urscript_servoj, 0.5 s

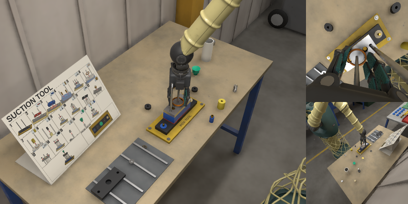R joints 133 -13 10 101 3 -31 87, 733 -29 112, 0 0 -100, -96 -29 0, 49. Torso joints 629. Base. Camera 501 951 1058, 24 -68 -69, -94 -34 1
servoj([2.3232, -0.2298, 0.1732, 1.7589, 0.0534, -0.5418, 1.5159])
rq_move(143)
set_torso([0.629])
set_base([0.000, 0.000, 0.0000])

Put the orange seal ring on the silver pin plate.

servoj([2.3065, -0.2317, 0.1691, 1.7556, 0.0545, -0.5276, 1.5139])
rq_move(165)
set_base([0.000, 0.000, 0.0003])
